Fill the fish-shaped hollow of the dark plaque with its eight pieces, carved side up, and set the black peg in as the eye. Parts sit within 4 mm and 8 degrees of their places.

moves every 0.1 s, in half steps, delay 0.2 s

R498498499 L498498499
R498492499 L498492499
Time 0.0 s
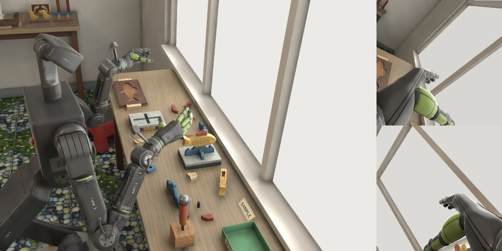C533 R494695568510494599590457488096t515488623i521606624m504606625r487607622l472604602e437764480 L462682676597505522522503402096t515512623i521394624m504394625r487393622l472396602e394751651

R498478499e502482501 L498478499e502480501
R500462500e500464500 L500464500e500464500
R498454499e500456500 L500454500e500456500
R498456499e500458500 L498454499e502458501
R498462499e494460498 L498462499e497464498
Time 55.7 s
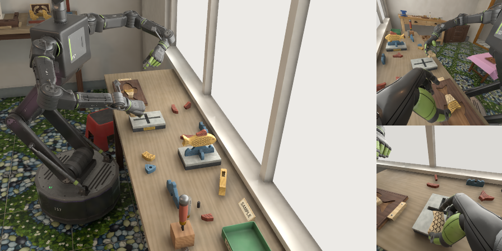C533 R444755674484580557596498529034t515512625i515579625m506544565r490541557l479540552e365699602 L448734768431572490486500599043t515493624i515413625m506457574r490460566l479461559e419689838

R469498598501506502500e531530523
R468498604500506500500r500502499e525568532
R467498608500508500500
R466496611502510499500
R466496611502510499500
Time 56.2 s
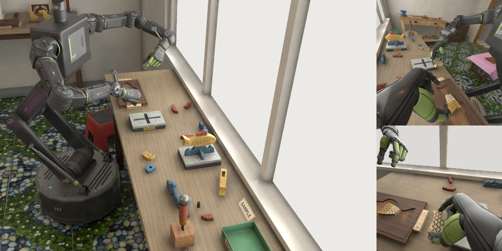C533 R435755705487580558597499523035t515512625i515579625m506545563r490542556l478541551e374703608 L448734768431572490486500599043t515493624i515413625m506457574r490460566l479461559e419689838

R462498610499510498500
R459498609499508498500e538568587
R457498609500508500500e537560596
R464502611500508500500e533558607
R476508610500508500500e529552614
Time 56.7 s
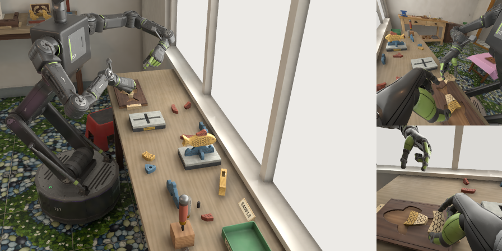C533 R426755736492580560599498515035t515512625i515579625m506545563r490543556l478541551e383724627 L448734768431572490486500599043t515493624i515413625m506457574r490460566l479461559e419689838

R487516603500508500500e520542611
R489524588499506498500e507534595
R489530565499504498500e496526569
R489532542502504499500e489522544 L497498497
R494526522
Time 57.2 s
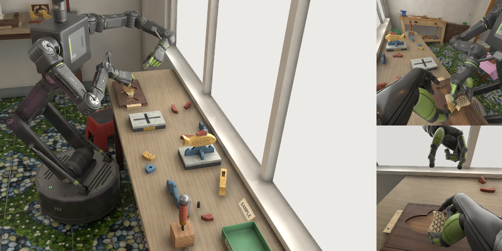C533 R421760764496580560600498508035t515512625i515579625m506545563r490543556l478541551e390737656 L448734768431572490486500599043t515493624i515413625m506457574r490460566l479461559e419689838

R496512507
hold
R498498499
hold
R502500499498498499500
R510500499498496499500
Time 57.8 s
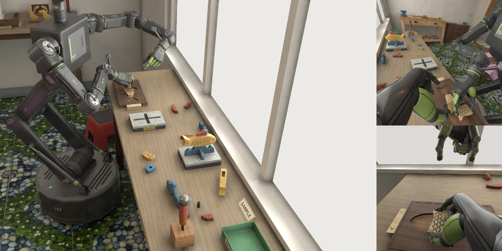C533 R420764769497579561600498507035t515512625i515579625m506545563r490543556l478541551e388740662 L448734768431572490486500599043t515493624i515413625m506457574r490460566l479461559e420689838

R516500500498496499500
R514502498499496498500
R508504500
R502504499
R498506499t500515498
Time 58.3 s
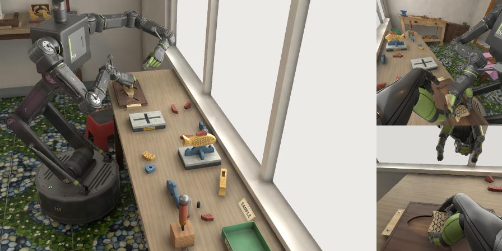C533 R423765769496580559599497510035t515512625i515579625m506545563r490543556l478541551e389739662 L448734768431572490486500599043t515493624i515413625m506457574r490460566l479461559e420689838

R498512494
R498516494
R499514496
R498512499
R498510499
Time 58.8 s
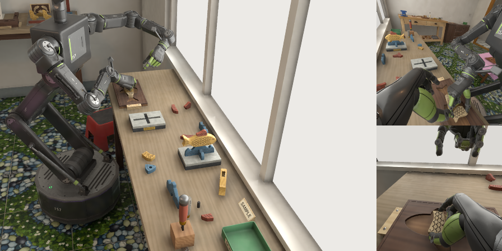C533 R424768768496580559599497510035t515512624i515579625m506545563r490543556l478541551e388740661 L448734768431572490486500599043t515493624i515413625m506457574r490460566l479461559e419689838

R498508501
hold
R498502499
hold
hold
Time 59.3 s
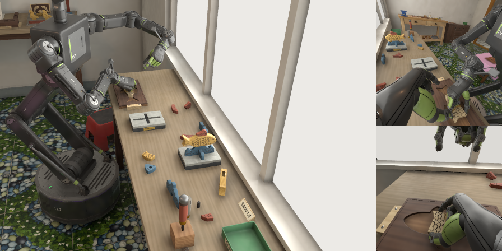C533 R424771768496580559599497510035t515512624i515579625m506545563r490543556l478541551e387741661 L448734768431572490486500599043t515493624i515413625m506457574r490460566l479461559e419689838

R498500501t500508499i501492499
R498498501t500501500i500499500
Rt500498500i500502500
R498496501t500496500i500504500
R496490499t500491500i500509500m500499502r500499502l500500501
R496482499t500490500i500510500m500499506r500498504e511490501
R499472498t500494500i500506500m500498507r500497505l501498505
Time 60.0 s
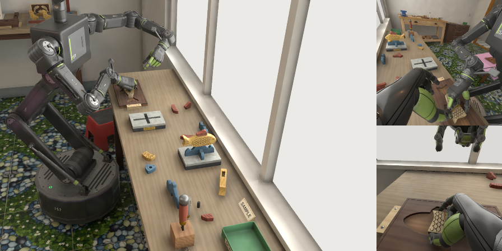C533 R424771768496580559599497510038t515511624i515582625m506545563r490543556l478541551e387741661 L448734768431572490486500599043t515493624i515413625m506457574r490460566l479461559e419689838

R501464496t500499500i500501500m500499507r500499506l500499503
R503468474500502500500m500500505
R506478446498506501500t500502500m500501504r500501503l500500502
R509484419500510500500t500501500r500500502l500500503e488490435
R512488401500512500500r500500502l500500502e480486418
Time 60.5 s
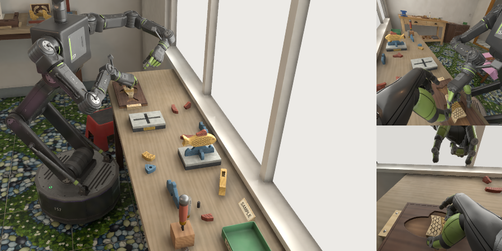C533 R424763765497581559600497509049t515503624i515590625m506543572r490541563l478540555e390738659 L448734768431572490486500599043t515493624i515413625m506457574r490460566l479461559e419689838

R514492384500514500500l500500502e466482408
R515496380500516500500r500499501e457478404
R522498378500516500500e455470404
R529498378500514500500l501499501e455462411
R532498381500514500500e453458420
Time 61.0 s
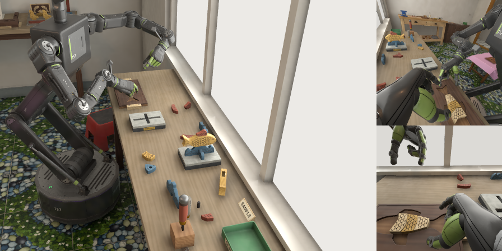C533 R429761735505581559600497496048t515503624i515590625m506544574r490540566l478540559e382734637 L448734768431572490486500599043t515493624i515413625m506457574r490460566l479461559e419689838

R535498378500516500500e450454424
R532498381500514500500e450452433
R530498382500514500500e451452441
R529498380500516500500e448454448
R528498376500516500500e450452454
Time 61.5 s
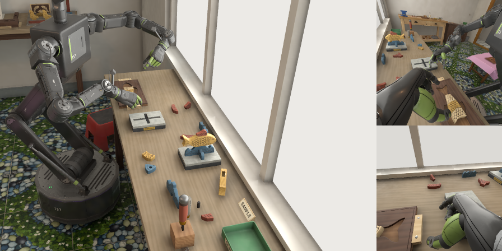C533 R438761702513581558598497482048t515503624i515590625m506544574r490540566l479539559e369722615 L448734768431572490486500599043t515493624i515413625m506457574r490460566l479461559e419689838

R527498379500514500500e454452461
R526498377500514500500e458454468
R527498379499516498500e462458473
R525500381500516500500
R525498379500516500500
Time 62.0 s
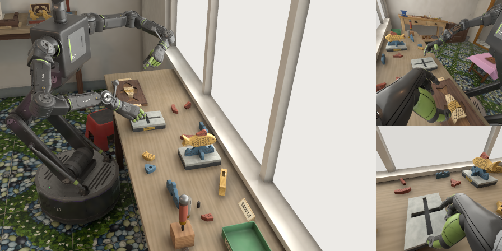C533 R447761668521580556595498468048t515503624i515590625m506544574r490540566l479539559e356709603 L448734768431572490486500599043t515493624i515413625m506457574r490460566l479461559e419689838

R527498379500516500500
R525500379500516500500
R526498377499516498500
R527500381500514500500
R527502381500516500500e518472497
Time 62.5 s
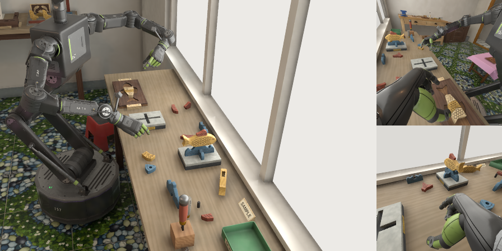C533 R454761635529580553589498455048t515503624i515590625m506544574r490540566l479539559e349700598 L448734768431572490486500599043t515493624i515413625m506457574r490460566l479461559e419689838

R525504396500514500500
R523508411498512501500
R520514436498510499500
R514518459500506500500
R507510479500504500500
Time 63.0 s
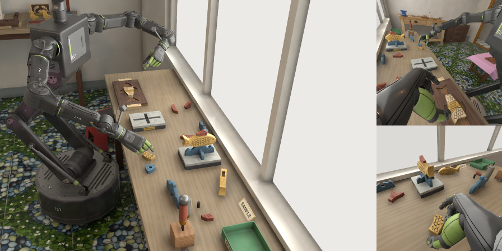C533 R462762607535580548583498444048t515503624i515590625m506544574r490540566l479539559e354695598 L448734768431572490486500599043t515493624i515413625m506457574r490460566l479461559e419689838

hold
hold
R498498501
hold
hold
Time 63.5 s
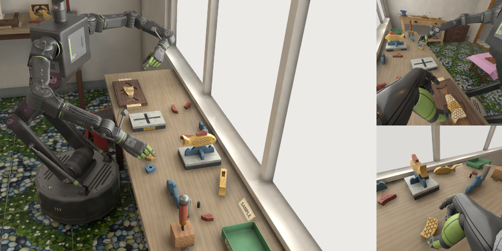C533 R463764602537580548581497442048t515503624i515590625m506544574r490540566l479539559e356698599 L448734768431572490486500599043t515493624i515413625m506457574r490460566l479461559e419689838

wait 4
R499496502
hold
hold
R498498501
R500504506
R501512518
R502520524502498499500
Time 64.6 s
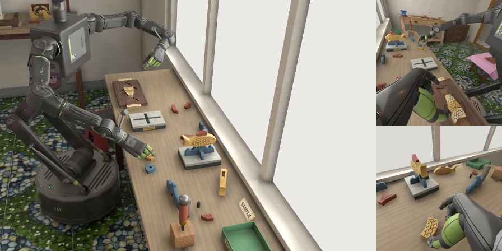C533 R463764603536580548581497442048t515503624i515590625m506544574r490540566l479539559e356697599 L448734768431572490486500599043t515493624i515413625m506457574r490460566l479461559e419689838

R504524522
R500526516501500502500
R499520511
R500512506
hold
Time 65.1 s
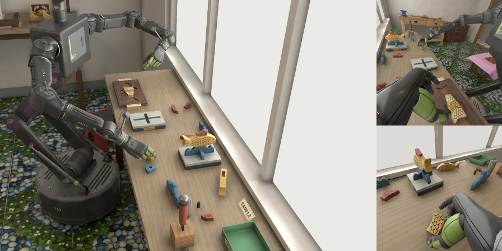C533 R464770607536580548582498443048t515503624i515590625m506544574r490540566l479539559e359700600 L448734768431572490486500599043t515493624i515413625m506457574r490460566l479461559e419689838

hold
hold
hold
R498498501t500505500i500496500 L498482501
R498500501 L496464501
Rt500505500i500496500 L497446503501500502500
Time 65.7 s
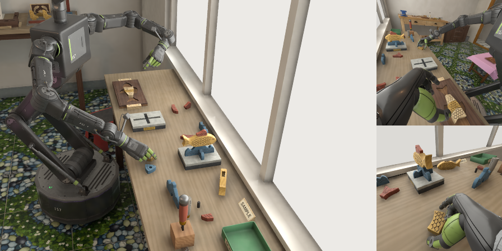C533 R464772608536580548582498442048t515503624i515590625m506544574r490540566l479539559e359700601 L448734768431572490486500599043t515493624i515413625m506457574r490460566l479461559e419689838

R501500502t500505500i500495500 L496438501e501480502
R501500502t500504500 L498446501e504480499
R498500501t500504500i500495500 L498458501499500502500e502486499
R498500501t500504500i500495500 L498476501
Ri500495500 L498492501500500500500
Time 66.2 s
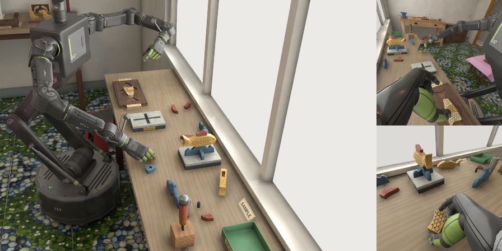C533 R465773608536580548582498442038t515511624i515583625m506544574r490540566l479539559e360701601 L448722768430571490486500599043t515493624i515413625m506457574r490460566l479461559e419685839

Rt501500500i500499500 L498498501
R499494502t501505500i501494500m500500499r500500499l500500499
R495478505t500511499i501489499m500500497r500500497l500500497
R493456512500498500500t500515498i501486498l501500497
R488442532500494500500i501487498m500500497r500500497
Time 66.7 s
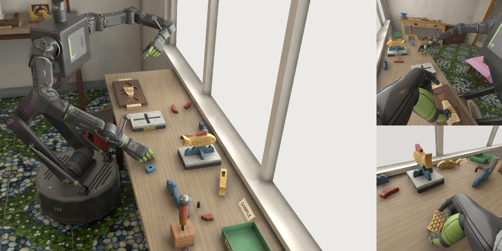C533 R464773608536580548582498442035t515512624i515580626m506544574r490540566l479539559e360701601 L448719768430570490486500599043t515493624i515413625m506457574r490460566l479461559e419684839

R486440554500492500500t501516498i502485498m500500497r500500497l501501498
R477444577500488500500m500500497l501500498
R473452597502484499500m500500497r500500497l500500498
R470466610502484499500m500500497r500500497l500500498e489496497
R467478615500482500500
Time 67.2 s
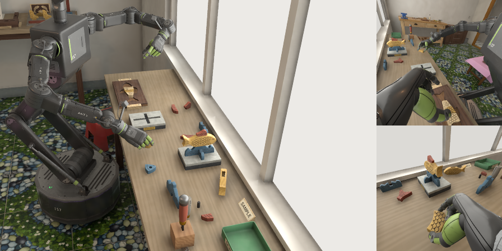C533 R462761616534580550584498446033t515514624i515579625m506544569r490540562l479540556e354695598 L447719768430570490486500599043t515493624i515413625m506457574r490460566l479461559e419684839

R466488617500482500500m500500497r500501498l500501498
R466494617500482500500
R467498615502482499500
R467498615502482499500m500501498r499501499l500501499
R467498615500482500500
